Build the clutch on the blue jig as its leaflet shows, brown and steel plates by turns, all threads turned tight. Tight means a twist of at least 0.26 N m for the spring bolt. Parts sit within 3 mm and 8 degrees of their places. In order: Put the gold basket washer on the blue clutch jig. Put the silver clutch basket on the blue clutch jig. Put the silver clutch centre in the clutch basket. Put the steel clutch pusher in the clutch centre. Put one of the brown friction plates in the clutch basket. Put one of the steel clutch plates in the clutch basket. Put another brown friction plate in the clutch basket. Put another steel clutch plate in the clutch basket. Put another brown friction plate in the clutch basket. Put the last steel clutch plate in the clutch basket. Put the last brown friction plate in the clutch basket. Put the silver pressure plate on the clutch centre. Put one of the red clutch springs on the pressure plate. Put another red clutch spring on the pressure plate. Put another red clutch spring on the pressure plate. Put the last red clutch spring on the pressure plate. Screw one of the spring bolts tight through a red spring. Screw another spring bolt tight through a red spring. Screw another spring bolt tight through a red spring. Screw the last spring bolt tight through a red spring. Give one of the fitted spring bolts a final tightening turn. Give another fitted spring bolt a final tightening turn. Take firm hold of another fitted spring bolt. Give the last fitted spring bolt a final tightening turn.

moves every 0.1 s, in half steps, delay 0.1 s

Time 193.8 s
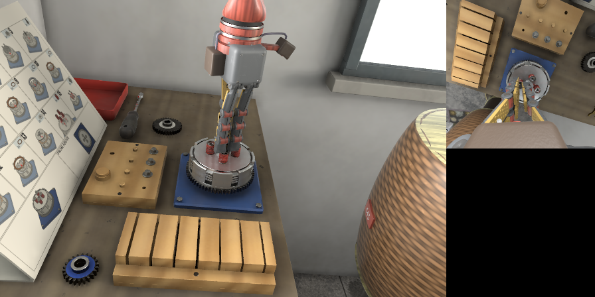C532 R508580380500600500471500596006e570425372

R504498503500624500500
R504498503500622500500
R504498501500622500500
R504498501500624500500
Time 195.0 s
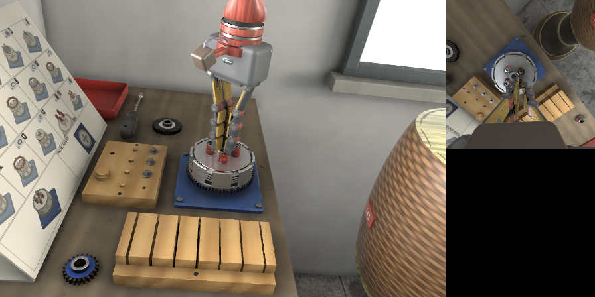C532 R509580379500600500573499431006e570425372

R502498500500576500500
hold
hold
hold
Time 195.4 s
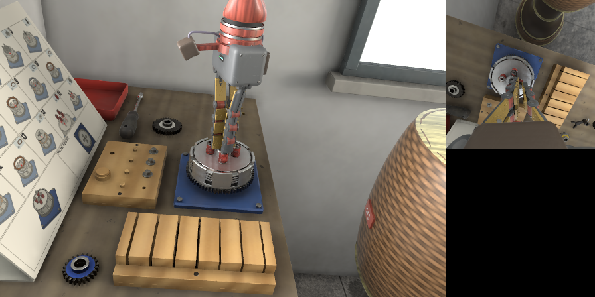C532 R509580379500600500537500407006e570425372

R502498502500500500510
R502498502500500500508
hold
hold
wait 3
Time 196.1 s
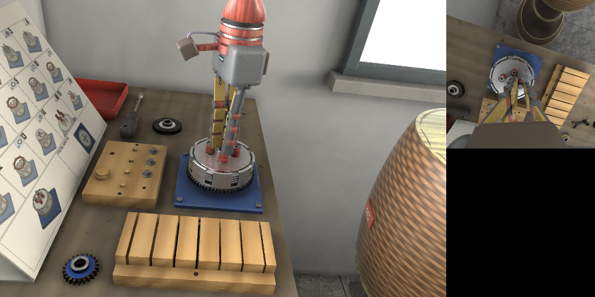C532 R508580379500600500537500407014e570425372

R504498501
R504494501500474500500
R504490501500428500500
R502486502500392500500
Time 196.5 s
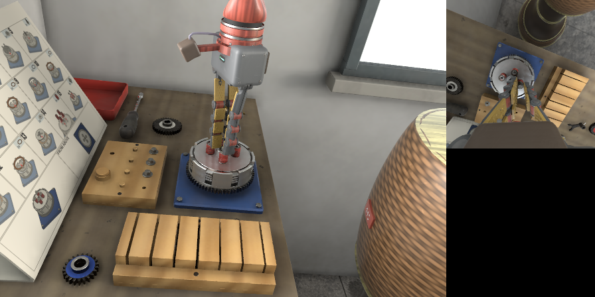C532 R509580379500600500548500412014e570425372

R504486503500378500500
R501490504500376500500
R502494502498376500500
R502496502498378500500
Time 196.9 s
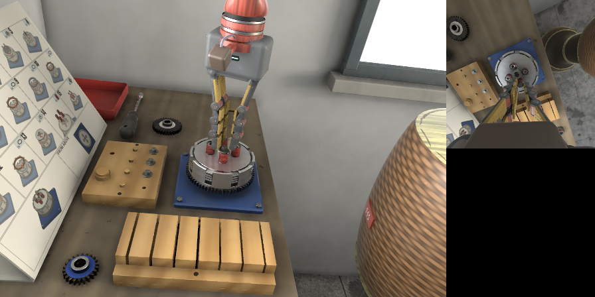C532 R509578379500600500598500478014e572424372

R504498503500378500500
R504498503500376500500
R502498502500376500500
R500496502500376500500
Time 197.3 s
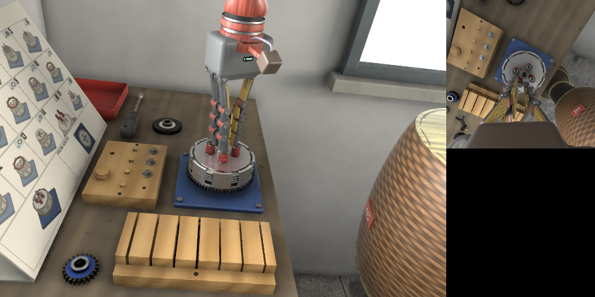C532 R509578379501600500573499569014e572424372

R502496502500376500500
R502496502500376500500
R502498502500378500500
R502498502500378500500
